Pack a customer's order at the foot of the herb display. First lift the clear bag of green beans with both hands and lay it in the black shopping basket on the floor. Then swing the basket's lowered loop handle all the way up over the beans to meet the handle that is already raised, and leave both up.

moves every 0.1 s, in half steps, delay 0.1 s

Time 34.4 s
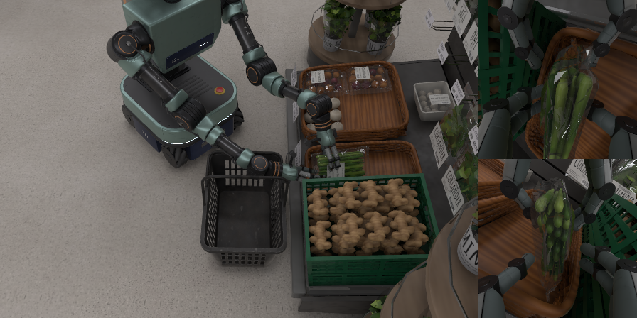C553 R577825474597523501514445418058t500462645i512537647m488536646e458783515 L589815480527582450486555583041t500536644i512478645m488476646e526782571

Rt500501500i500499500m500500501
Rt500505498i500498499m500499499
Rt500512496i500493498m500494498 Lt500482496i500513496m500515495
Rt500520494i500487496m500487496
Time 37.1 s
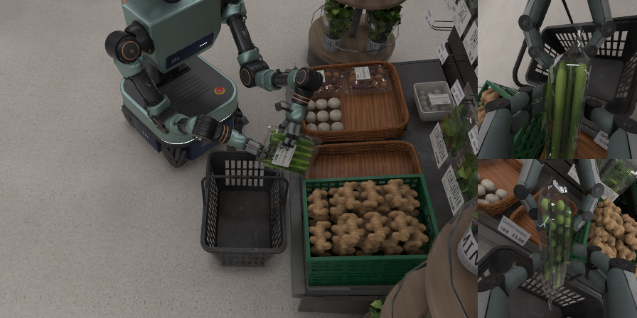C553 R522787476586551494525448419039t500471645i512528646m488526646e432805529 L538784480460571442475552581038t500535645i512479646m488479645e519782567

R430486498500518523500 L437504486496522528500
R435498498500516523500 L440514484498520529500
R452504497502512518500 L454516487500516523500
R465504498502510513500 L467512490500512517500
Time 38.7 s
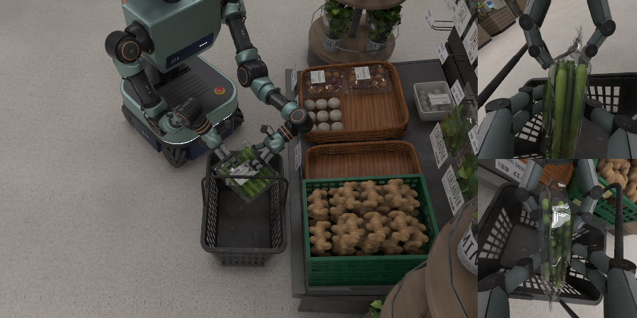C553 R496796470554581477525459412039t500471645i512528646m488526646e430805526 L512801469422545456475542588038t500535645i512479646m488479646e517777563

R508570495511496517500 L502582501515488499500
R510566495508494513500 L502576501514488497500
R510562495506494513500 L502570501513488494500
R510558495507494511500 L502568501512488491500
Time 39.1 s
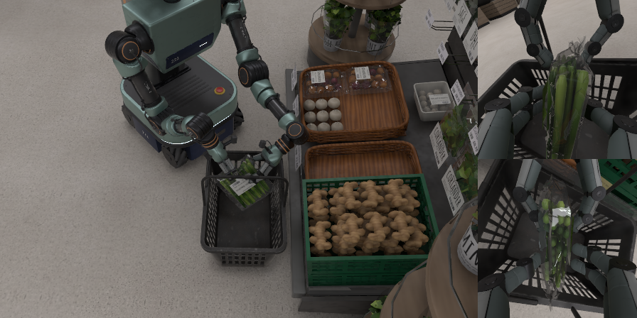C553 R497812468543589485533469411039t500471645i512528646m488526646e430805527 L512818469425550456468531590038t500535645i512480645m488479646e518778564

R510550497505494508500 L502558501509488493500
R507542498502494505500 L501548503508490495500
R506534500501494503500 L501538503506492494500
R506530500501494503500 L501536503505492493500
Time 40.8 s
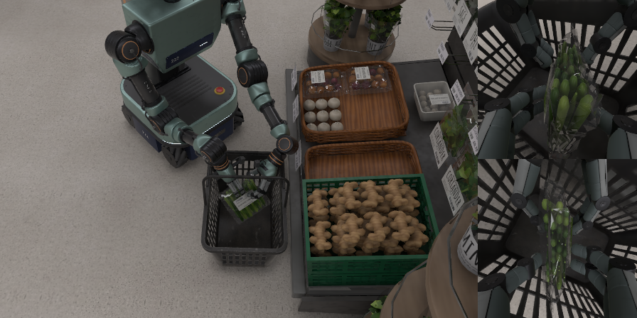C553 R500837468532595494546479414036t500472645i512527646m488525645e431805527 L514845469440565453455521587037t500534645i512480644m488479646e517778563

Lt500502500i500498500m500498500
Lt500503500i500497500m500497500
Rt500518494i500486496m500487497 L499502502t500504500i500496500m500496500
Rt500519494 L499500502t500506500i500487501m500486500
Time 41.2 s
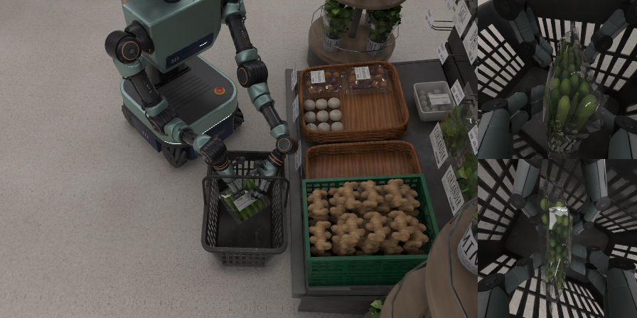C553 R500837468532594494546479414038t500471645i512527646m488525645e431805527 L514846470440565453455521587044t500537645i512477644m488475646e517778563

Rt500520494 Lt500503501i500485502m500486500
Ri500485496 Lt500499500i500490501m500491500
Lt500496500i500496501m500497500
L501494503t500502500i500494500m500495500
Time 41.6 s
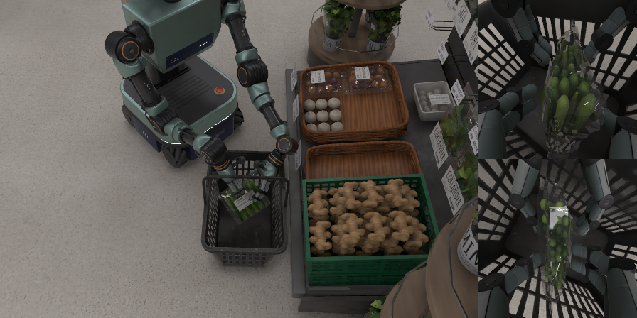C553 R500837468532594494546479414038t500471645i512527646m488526645e431805527 L514846470440565453455521587057t500539645i512464646m488464646e517778563

L507476509499500502500
L518456519i500496500
L532436529499502502500
R498502499500502500500 L542426537
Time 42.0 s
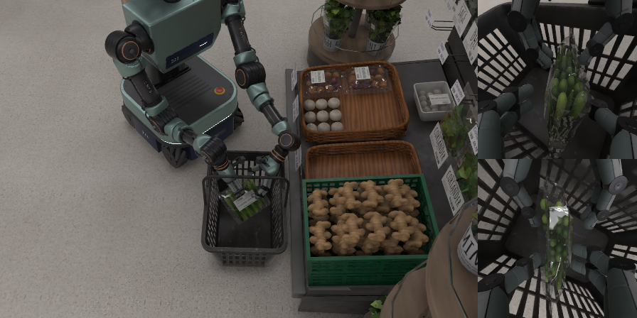C553 R500837468532594494546479414038t500471645i512527646m488526645e431805527 L516840472440564453455521587065t500542645i512460646m488459646e515782566

R500498494501508504500 L548418543501500503500
R503492486499514508500 L551412546
R508492479498524512500 L553410541498498499500
R510494472495530513500 L555410537493498495500
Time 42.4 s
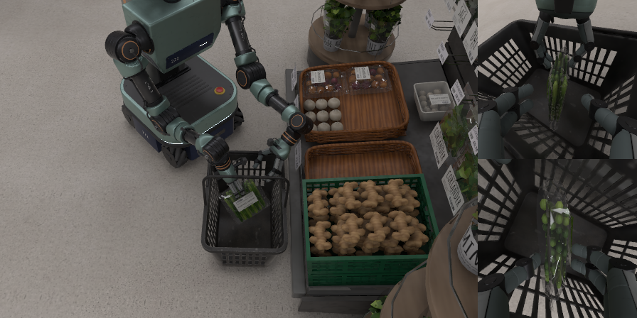C553 R501836465527596490539480410039t500471645i512528646m488527646e434804527 L528821482440564453455521587065t500542645i512460646m488459646e517789573

R512498462491534514500 L557410536493496491500
R513502452485532512500 L554412532492496487500
R515506446481532510500 L553408534491494484500
R514510443478530509500 L551408536490494481500
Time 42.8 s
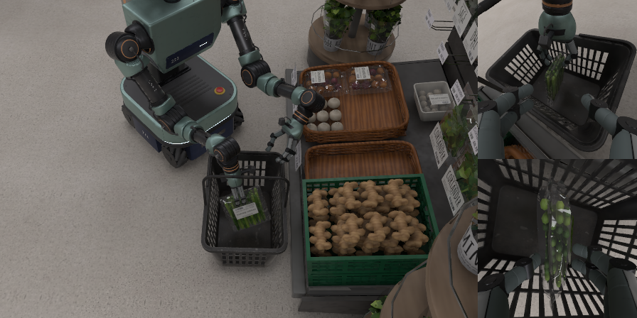C553 R504837455514596477519475405040t500471645i512529647m488527646e442799524 L540803489447567447454530584065t500542645i512460646m488459646e522789577

R517512442475526510500 L548410537490492479500
R519518443473522509500 L550408537489488477500
R519520454476516508500 L548410539487486476500
R517520464478512509500 L546408538486486474500
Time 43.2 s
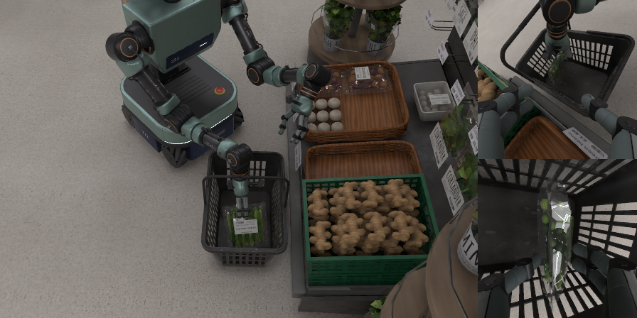C553 R507840445503592462507462408040t500471645i512529647m488527646e446796521 L549787495461569439453542578065t500542645i512460646m488459646e527789580

R513516477483506506500 L535422534489488477500
R510514484488502504500 L526436529490490481500
R505508493493500502500 L511464517
R503502499 L502488505499498497500
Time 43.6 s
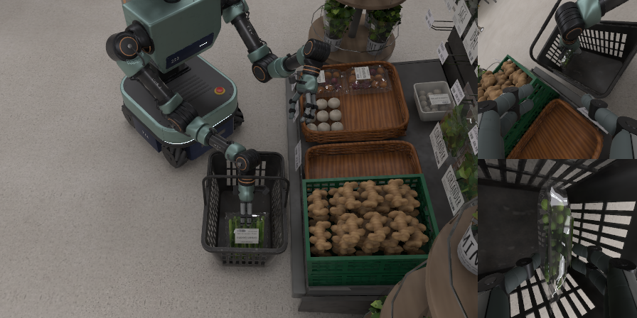C553 R509844439496588452506452412040t500471645i512529647m488527646e450792519 L556772502477569431455555570065t500542645i512460646m488459646e532788583

hold
R500500500501500498500
L500498500
Rt500515496i500487496m500488497
Rt500505499i500495499m500496499
Rt500499500i500501500m500501500
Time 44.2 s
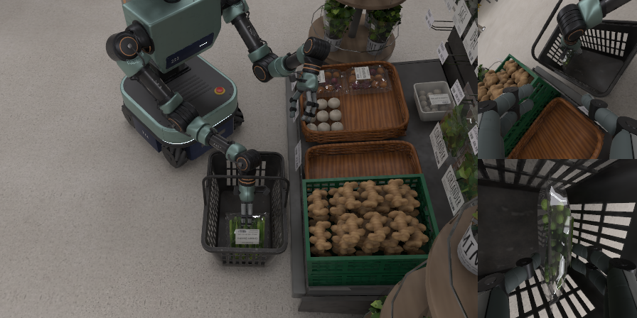C553 R509844439496587452505452413040t500470645i512528647m488527646e451792519 L557771502477569431455555570065t500542645i512460646m488459646e533787583

Rt500498500i500503500m500502500
Rt500498500i500504500m500503500
Rt500498500m500503500
Ri500502500m500503500
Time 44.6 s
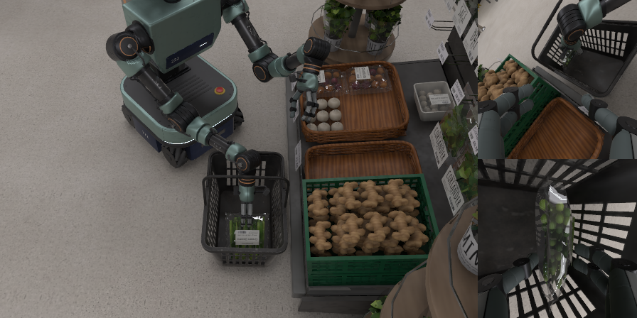C553 R509844439497588452505452412048t500466645i512532647m488530646e451792519 L557771502477569431455555570065t500542645i512460646m488459646e533787583

Rt500500499
R499500502t500499499i500503500m500503500
R502508507503500497500t500499500i500502500
R505520515506500494500t500497500i500503500m500504500
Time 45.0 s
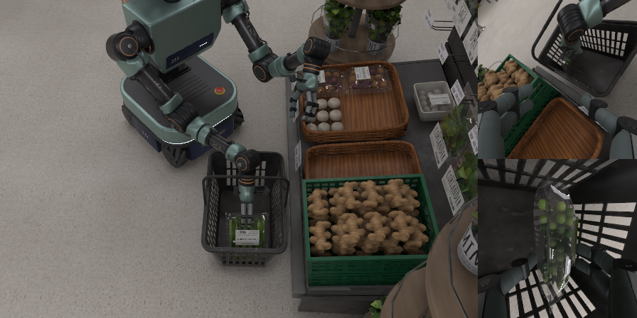C553 R509845440497588453505453412053t500464645i512534647m488533646e450792519 L557771502477569431455555570065t500542645i512460646m488459646e533787583

R508532520509500488500t500497501
R511538523509500486500t500495501i500504500m500505501
R509542522511500487500
R506544524510498491500t500495500i500505500m500505501
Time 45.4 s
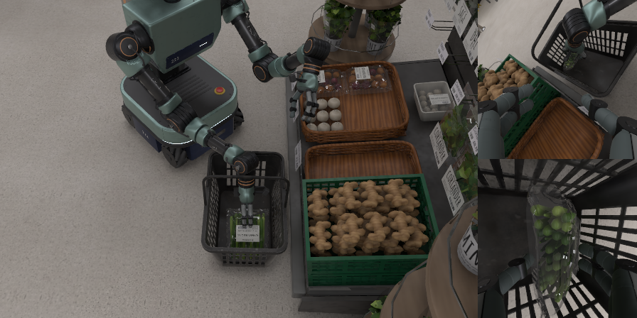C553 R511852444504591458502458409062t500458646i512537647m488537646e449793520 L557771502477569431455555570065t500542645i512460646m488459646e533787583

R505546521507494492500m500504500
R503548520505492493500t500495499i500506500m500506500
R504550518502490494500t500496499m500506499
R507550515498488493500t500495500i500507500m500508500
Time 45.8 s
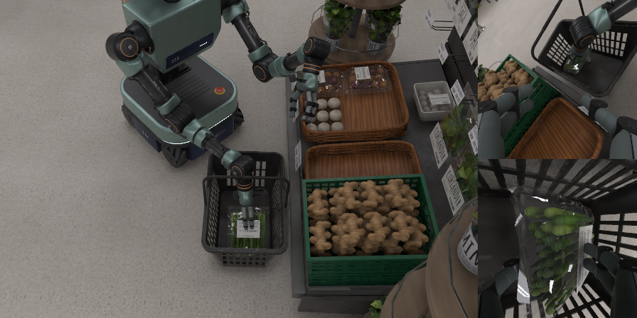C553 R513863449511592462504462408079t500449645i512545647m488545647e447796522 L557771502477569431455555570065t500542645i512460646m488459646e533787583

R510548512496484492500t500497500i500505500m500506500
R509548510496482494500t500498500i500506500m500505500
R509544505492480499500m500502500
R508542503491480501500t500500501i500503500m500501500
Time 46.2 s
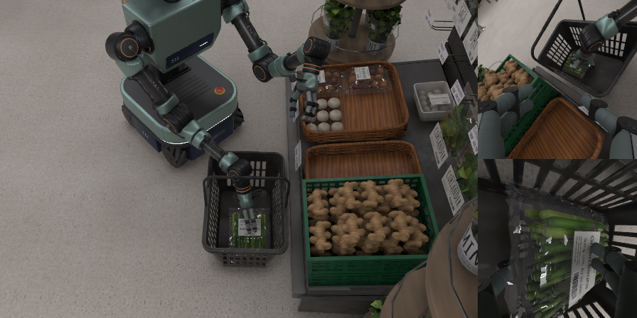C553 R515871451518590459512457410093t500444645i512553646m488555646e445797523 L557771502477569431455555570065t500542645i512460646m488459646e533787583

R507534511500484500500t500501501i500500501m500499501
R507526522510488497500i500499501
R509514529519494494500i500497501
R507504528524496494500t500506501i500494501m500493502
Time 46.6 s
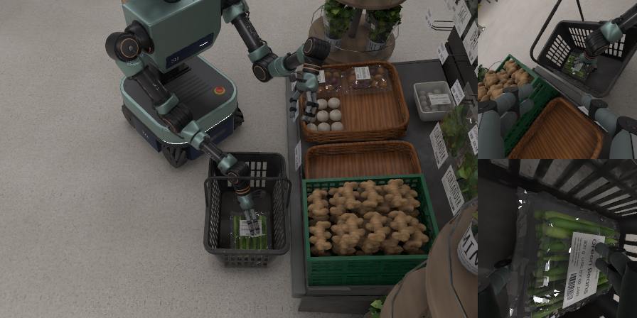C553 R517878455524589462519457412101t500441645i512558646m488560645e444798524 L557772502477569431455555570065t500542645i512460646m488459646e533787583

R505496517t500510501i500492501m500490502
Rt500511501m500489502
R501498503504500501500m500490501
R499500502i500497500
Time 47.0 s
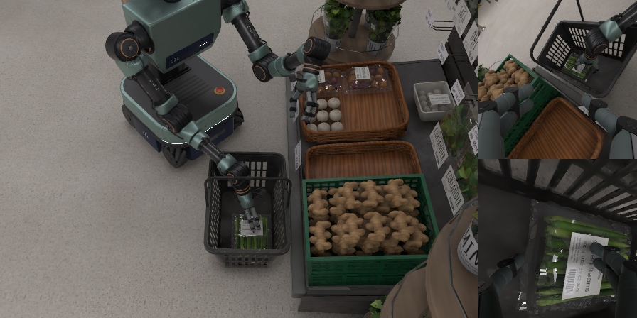C553 R517877457526591467519462409092t500446646i512552647m488558646e444798523 L557771502477569431455555570065t500542645i512460646m488459646e533787583

hold
R499498502504500499500
R499486508508498501500t500507500i500497500
R497470514514498503500m500490501
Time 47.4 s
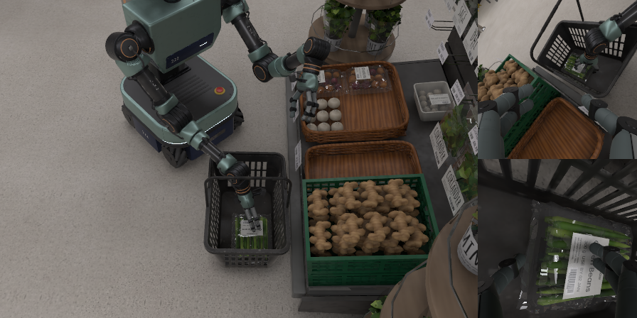C553 R517876458526592469519464409087t500449646i512550647m488555646e444798524 L557771502477569431455555570065t500542645i512460646m488459646e533787583

R492450516519502505500t500506500i500497501m500492501
R484432515523508506500t500505499i500496500m500494500
R471424515524516509500t500506500i500495500m500494500
R464420517523520513500t500500499i500494500m500494500
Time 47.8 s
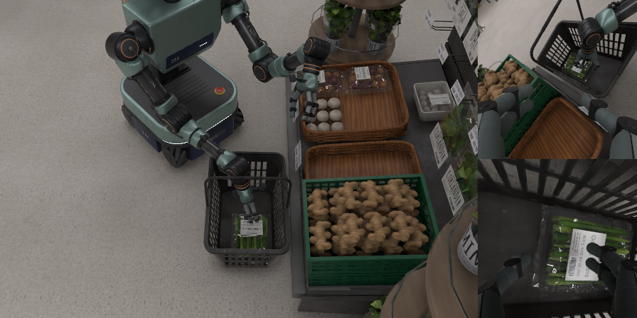C553 R514864461520596483515479403073t500456646i512546647m488546647e443799524 L557771502477569431455555570065t500542645i512460646m488459646e533787583

R461418520522522515500t500506500i500489500m500488500
R460416524522522515500t500510500i500488500m500488500
R464432523519518513500t500511500i500488499m500489499
R472448519513514511500t500506499i500495499m500495499
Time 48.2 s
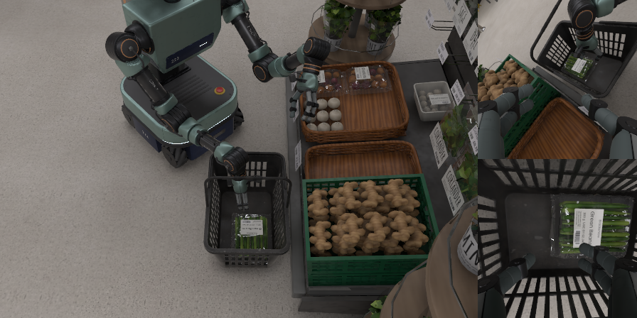C553 R506848466510599495502495400052t500465646i512534647m488533647e443798524 L557771502477569431455555570065t500542645i512460646m488459646e533787583

R483470513t500514497i500488498m500488498
Rt500503500i500498500m500498500
Rt500509499i500493499m500493499
Rt500496501i500503501m500503501
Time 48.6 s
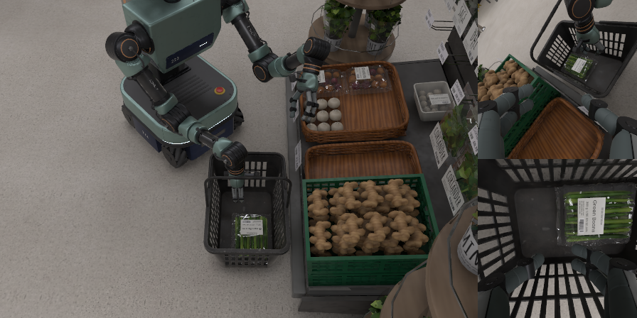C553 R503845468507600497499497400037t500473645i512527646m488527646e443798524 L557771502477569431455555570065t500542645i512460646m488459646e533787583

R500498500t500496501m500503501
R500492500 L500494500
R500484500e500486500 L500484500e500486500
R500476500e500474500 L499474502e500476500
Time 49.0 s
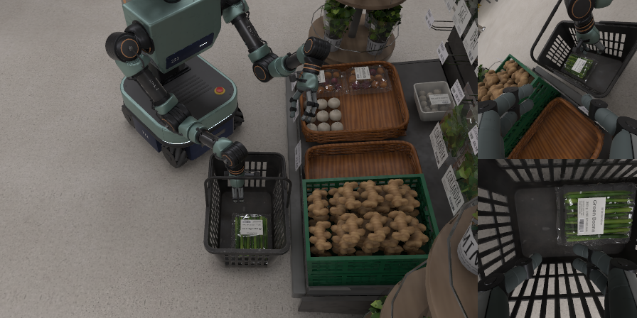C553 R503843468506600497499497400043t500469645i512530647m488529647e444798524 L557770502477569431454555570065t500542645i512460646m488459646e533786583

R499466502e498464499 L497464501e497466501
R497460501e498460499 L497460501e498460499
R500450500e501456498 L498450499e501454498
R500444500e503456499 L500444500e504450495
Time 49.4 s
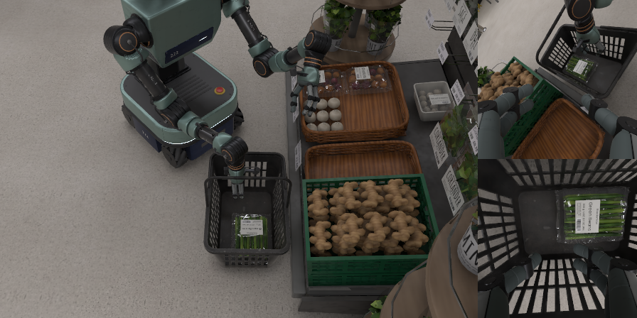C553 R503835468507600497499497400043t500469645i512530647m488530647e444790524 L556762502477569431455555570065t500542645i512460646m488459646e533778583

R500446500e503456499 L500446500e503452497
R500454500e501456498 L499454502e500456500
R498454499e501456498 L499454502e500456500
R498456499e501456498 L499456502e500458500
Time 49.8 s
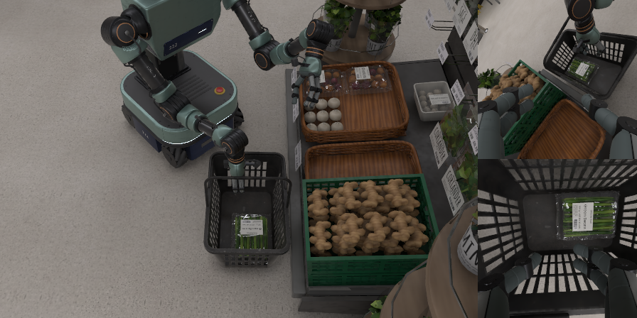C553 R503825468507600497499497400043t500469645i512530647m488530647e444781524 L557752502477569431455555570065t500542645i512460646m488459646e533769583

R500454500e501456498 L500454500e500456500
R499456502e500456500 L498458499e498458499
R499454502e500456500 L497454501e500456500
R499456502e500456500 L497456501e500458500
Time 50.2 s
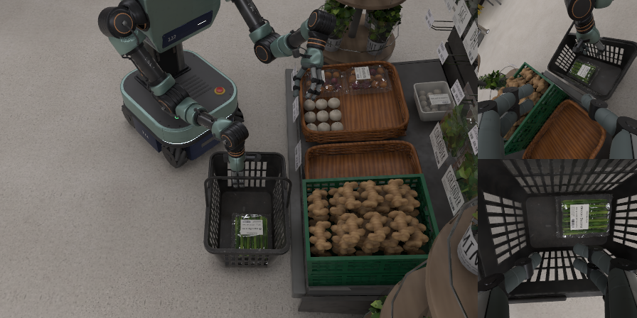C553 R503816468507600497499497400043t500469645i512530647m488530647e444772524 L557743502477569431455555570065t500542645i512460646m488459646e533760583

R500454500e501456498 L499452502e502456501
R500456500e501456498 L500456500e500456500
R498454499e501456498 L500454500e500456500
R498456499e499456497 L500456500e500456500
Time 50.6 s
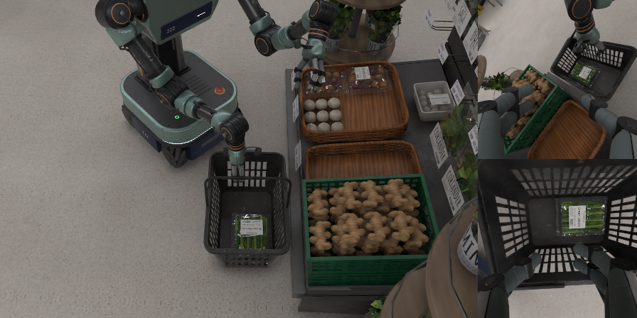C553 R504808468507600497499497400043t500469645i512530647m488530647e444765524 L557735502477569431455555570065t500542645i512460646m488459646e534753583

R500456500e501458498 L497456501e500458500
R499458502e501456498 L497458501e500458500
R499456502e501456498 L497456501e500458500
R499458502e501458498 L499458502e500458500
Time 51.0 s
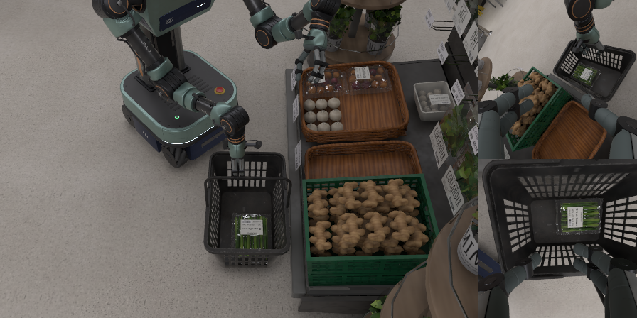C553 R503799468507600497499497400043t500469645i512530647m488530647e444754524 L557725502477569431455555570065t500542645i512460646m488459646e533742583

R500456500e501456498 L500456500e500458500
R500456500e501456498 L499456502e500458500
R498454499e501456498 L497454501e500456500
R498454499e501456498 L497454501e500456500
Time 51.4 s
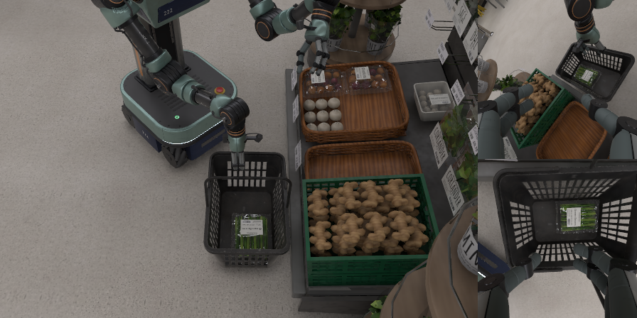C553 R504790468507600497499497400043t500469645i512530647m488530647e444745524 L557716502477569431455555570065t500542645i512460646m488459646e533733583

R499456502e501456498 L498456499e500456500
R499460502e501456498 L500460500e499458502
R499466502e498456499 L499464502e497462503
R498474499e499466497 L499472502e497470503
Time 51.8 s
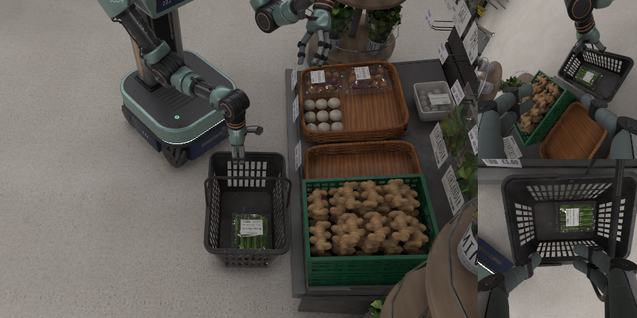C553 R504781468507600497499497400043t500469645i512530647m488530647e444736524 L557708502477569431454555570065t500542645i512460646m488459646e533725583

R498484499e499480497 L497484501e497482501
L498494499
hold
hold
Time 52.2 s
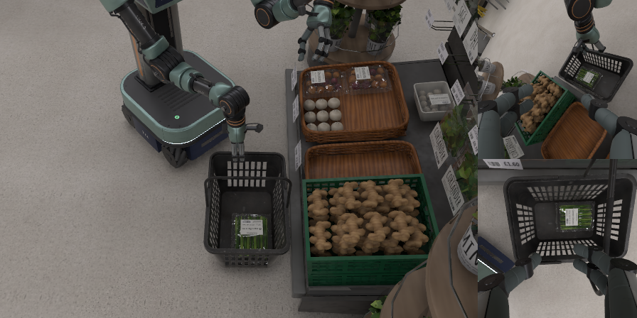C553 R503780468506600497499497400043t500469645i512530647m488530647e443733524 L557707502477569431454555570065t500542645i512460646m488459646e533722583

L499496502
hold
R505496493497500501500t500505500i500495500m500495500
R516494468490502503500
R528492440485502507500t500505500i500495500m500495500
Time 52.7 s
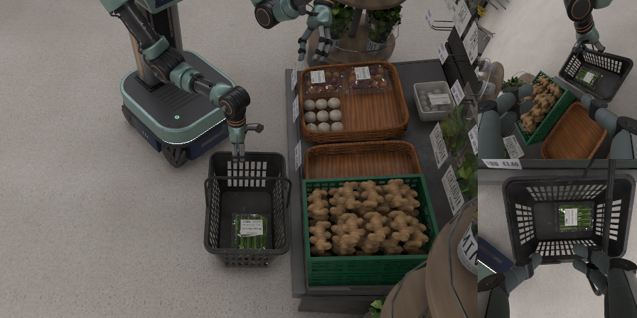C553 R504780467506600496499496400039t500471645i512528647m488528647e444733524 L557707502477569431455555570065t500542645i512460646m488459646e533722583

R533492427482504508500t500502500i500499500m500498500
R532496431482504508500t500507499i500495499m500495499
R522510446488502504500t500501500i500499500m500499500
R512522460493500502500t500505499i500496499m500496499
